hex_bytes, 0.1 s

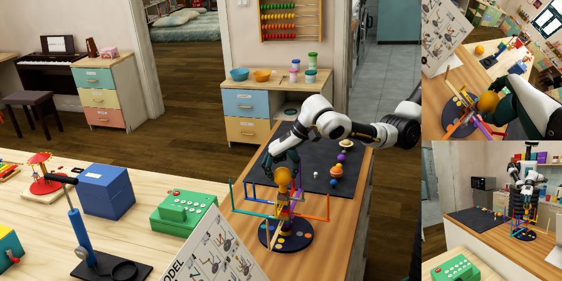R 131 662 989, 0 100 -1, -99 0 12, 48, tips 15 16 125, 24 79 126, 6 79 126, -10 40 58, -21 41 53. Base. Camera 894, -6 46 88, 99 13 0

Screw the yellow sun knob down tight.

80A7FB7FE805802A76A927F97F37F48008008008008008007FE80380F7FC7FF80D800800800
